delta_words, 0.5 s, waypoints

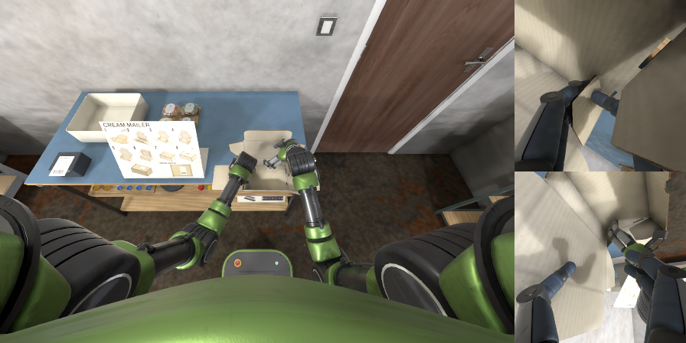R 64 687 451, -47 80 37, -46 14 -88, 71, tips 0 -45 146, 12 44 147, -12 42 147. L -49 873 472, 27 85 45, -87 41 -27, 0, tips 0 -4 137, 12 -16 148, -12 -13 148. Base. Head 0 62. Camera 1696, 0 88 47, 100 0 0

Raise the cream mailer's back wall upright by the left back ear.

R right 2 up 2 away 58 cw 1 tipleft 1 open 1t500500500i500500500 L down 15 near 1 tipnear 1 tipleft 1t500492498i500526488m500525488 B500500500
